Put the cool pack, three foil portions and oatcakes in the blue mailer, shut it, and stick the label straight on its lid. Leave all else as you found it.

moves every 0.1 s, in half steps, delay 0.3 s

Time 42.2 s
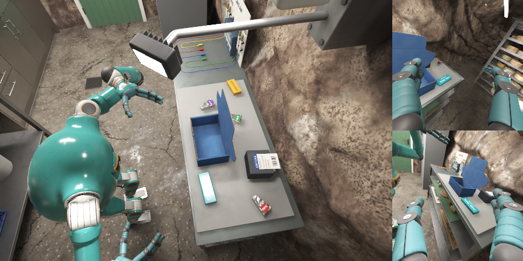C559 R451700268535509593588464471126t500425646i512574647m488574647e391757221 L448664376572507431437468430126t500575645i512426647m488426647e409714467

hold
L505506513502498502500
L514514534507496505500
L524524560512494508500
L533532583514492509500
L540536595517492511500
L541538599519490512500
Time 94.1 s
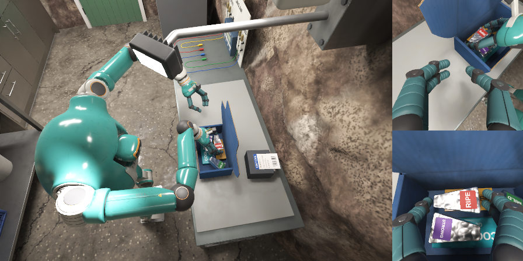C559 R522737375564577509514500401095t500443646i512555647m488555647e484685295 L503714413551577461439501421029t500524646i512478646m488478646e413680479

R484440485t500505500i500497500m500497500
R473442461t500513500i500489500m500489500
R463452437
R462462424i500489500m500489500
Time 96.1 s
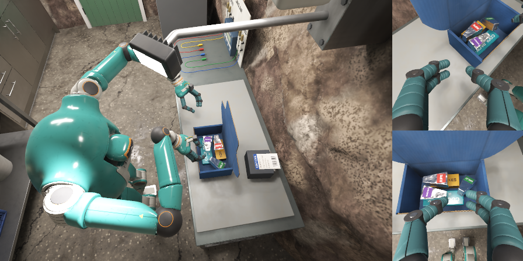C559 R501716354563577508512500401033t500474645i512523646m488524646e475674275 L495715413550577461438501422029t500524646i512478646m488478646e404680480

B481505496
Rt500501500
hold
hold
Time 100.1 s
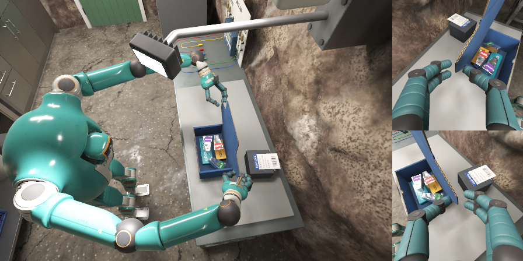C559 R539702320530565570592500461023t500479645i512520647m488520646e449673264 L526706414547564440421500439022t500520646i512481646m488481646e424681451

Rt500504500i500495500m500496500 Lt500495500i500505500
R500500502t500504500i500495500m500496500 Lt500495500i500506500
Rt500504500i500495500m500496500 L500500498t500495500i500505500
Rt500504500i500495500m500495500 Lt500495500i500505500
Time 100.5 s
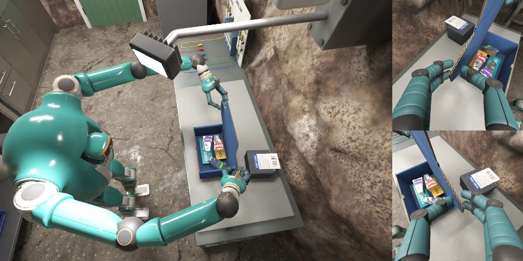C559 R539702326530565570592500461013t500484645i512514647m488515646e449673265 L527706408547564439421500438012t500513646i512485647m488483647e425682449

Rt500504500i500495500m500498500 Lt500495500i500505500
R500500500500502500500t500501500i500499500m500499500 Lt500497500i500505500
R498500498500506500500t500505498i500496498m500495498 L496500501500492500500t500497498i500503498m500503499
R492502500500514500500t500511495i500493496m500490496 L491500498500482500500t500491495i500508496m500507498
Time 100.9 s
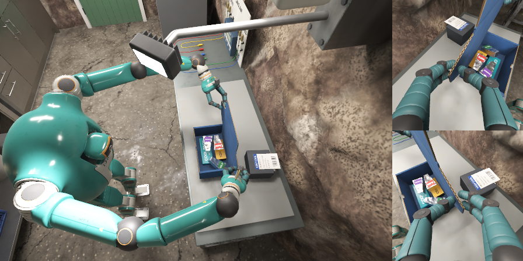C559 R539702326530565570592500461005t500488645i512508647m488512647e449673266 L527706408547564439421500439005t500508646i512491647m488481646e426682449

R484502500500530500500t500515493i500490495m500486494 L485502495502470500500t500486492i500512494m500512496
R478500501500542500500t500514493 L478500493500458502500t500485492i500512494
R474500504500546500500t500514493i500492496m500485494 L473502490500452502500i500512494e466504541
R473502506500548500500 L475502487500452500500e476514522
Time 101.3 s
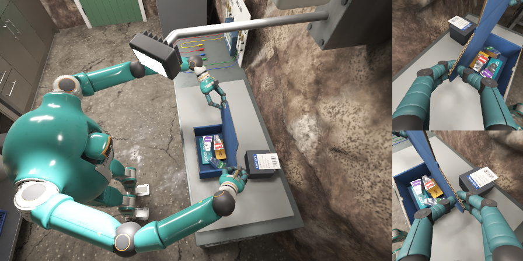C559 R538702326535565567589500454001t500490645i512504645m488512647e448673262 L526706407552564444427500432001t500506645i512492647m488483646e423683452

R474502510502550502500 L478502486500452500500e489520507
R474502514502550502500i500493497m500484493e497484495 L482502484498450500500m500511496e501520494
R475502518500552500500e507514511 L481502482498448500500e512516483
R478500521500548500500e514522524 L483502477498452500500
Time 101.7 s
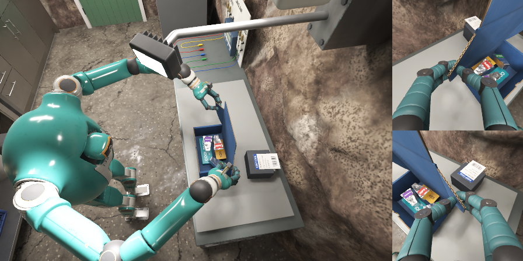C559 R533702326556565551568499427000t500491644i512503645m488512647e442668250 L521706405568564465454501411000t500505644i512493646m488483646e417685460

R479498525502540500500 L484500473498460500500
R480498529502528500500 L485500469500472500500
R483496533 L489500468
R485496532500502502500t500512494i500491496m500487494 L492500467500500500500
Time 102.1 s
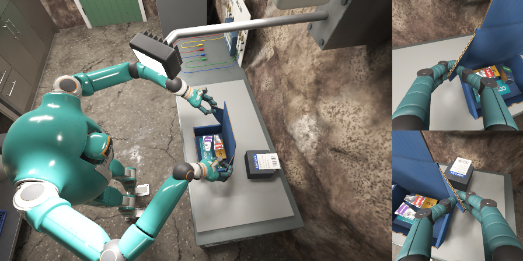C559 R528703329570565530540499408000t500491644i512504645m488512647e443668250 L517706401576564490487500401000t500505644i512493646m488483646e418688457

R488498529500492500500i500490495m500489495 L497500470498510500500t500488494i500515494m500507498
R491498525500488500500i500489495m500492497 L498500474498514500500
R494500520500486500500 L499502478500514500500i500517492m500503499e501512494
R491502516502486500500t500513494i500486494m500495498 L496506482500514498500e496518499
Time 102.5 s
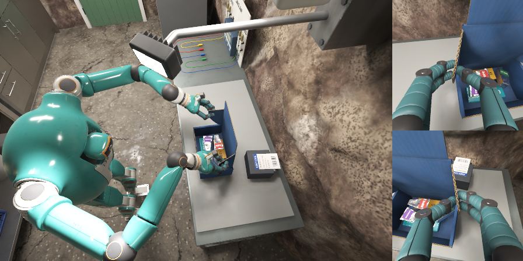C559 R525703334573565524532499405000t500491644i512505645m488507645e445669255 L515706396577564497495500400000t500504644i512491646m488487645e422689452

R488506509503486497500 L491510488499516496500t500487493i500516493m500501500e488518509
R482512504505486495500i500487495m500497499 L484514491499518494500
R476518501505484493500 L478520493498518490500m500499501
R471524500506482490500 L473526492497518488500
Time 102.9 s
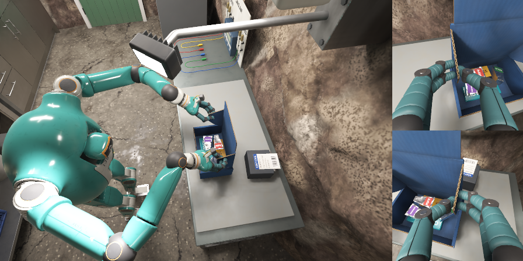C559 R523703338571563531540499409000t500491645i512508646m488505644e445669255 L514707392577563489486500401000t500505645i512488647m488490644e421691451

R469530501508482488500 L472532492497518486500t500488493m500504498
R469536501508482488500 L472536492497518486500
R472538502508484490500 L472542492497518486500
R476538501508486490500 L476540493495516487500
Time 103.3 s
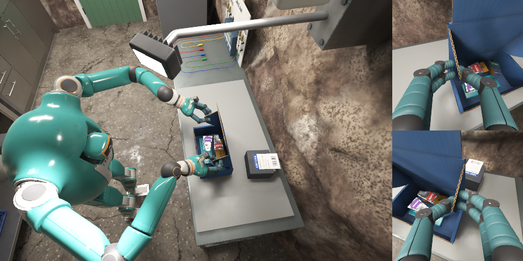C559 R518706337572556541549500413000t500491645i512509646m488505645e441673248 L509710391581556480476500403000t500505645i512487646m488489645e416696457

R480534502508488490500 L482538492495512489500
R485528506506490492500i500484494m500497499 L486532493496510493500
R491522506 L490526494497508497500
R495514507502496500500 L495516495500506498500
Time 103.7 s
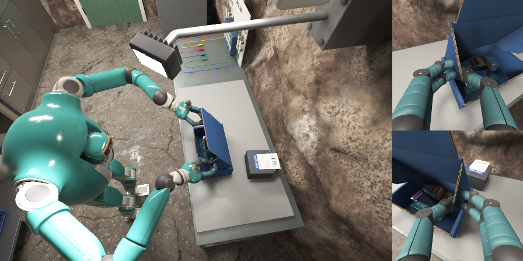C559 R512713335573546550557499418000t500491645i512510647m488506645e436681241 L504717391584545471468500405000t500506645i512487646m488491644e406704462

hold
hold
Ri500483493 L501506494
hold
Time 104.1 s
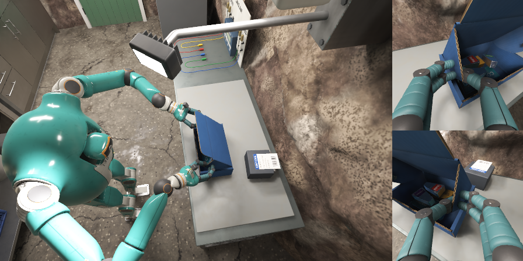C559 R510717335574542553558500419001t500491645i512510647m488506646e433686238 L502720391586541469466500406000t500506645i512487647m488491643e402708463

Rt500507497i500491497m500498499 Lt500488493i500517494m500500501
Rt500501500i500499500m500499500 Lt500489495i500516495m500499501
R499502506t500498500i500501500m500502500 Lt500490495i500515495m500498501
Rt500497500i500503500m500503500 Lt500491496i500514496
Rt500496499i500503500m500504500
Rt500493499i500506499m500509500 Lt500492496
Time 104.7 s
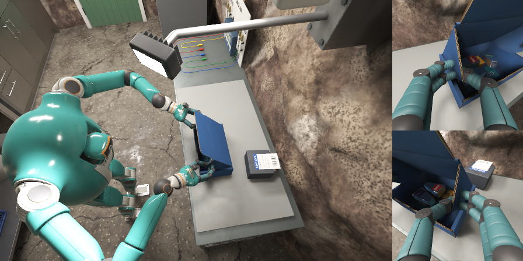C559 R510717335574542553558500419001t500490645i512511647m488506646e433687238 L502720391586541469466500406000t500506645i512487647m488491644e402709463

Rt500494500i500506500 Li500513496
R504502499500500500500i500506500m500507501
hold
Rt500499500i500501500
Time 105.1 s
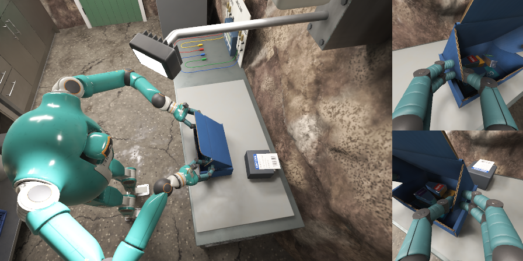C559 R510717336573543554559500420010t500486645i512515647m488510646e433686238 L502720391586541469465500406001t500507646i512487647m488489644e402709463

Ri500498500m500501500 Lm500499500
Rm500501500 Lt500493496
R491496498
R470490495
R460482495503500503500t500493500i500506500m500507500
